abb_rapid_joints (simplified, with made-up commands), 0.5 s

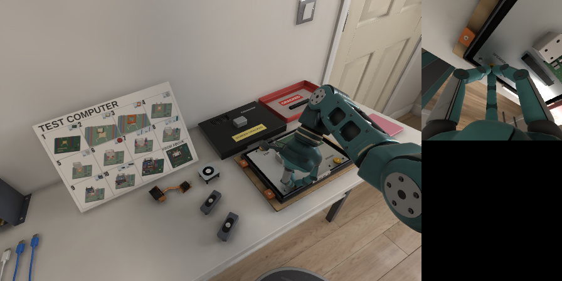R joints -24 -2 90 34 -110 61, 281 153 49, 0 0 -100, 85 -52 0, 5, tips 0 -11 152, 9 5 152, -9 5 152. Torso joints 830. Base. Camera -113 183 559, 65 36 -67, 37 -92 -13
MoveAbsJ [-24.1,-1.6,90.0,34.2,-110.1,61.2], v10, fine, tool0;
g_MoveTo 4.6;
Set_thumb [0.0,-10.9,152.3];
Set_index [8.7,5.0,151.7];
Set_middle [-9.4,5.5,151.8];
Set_torso [829.6];
Set_base [0.0,0.0,0.0];

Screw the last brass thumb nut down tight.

MoveAbsJ [-22.5,-13.0,99.8,38.2,-73.2,105.9], v100, fine, tool0;
g_MoveTo 5.2;
Set_index [9.2,5.5,152.2];
Set_middle [-10.1,5.8,152.8];
Set_torso [828.7];
Set_base [-0.2,0.0,0.0];
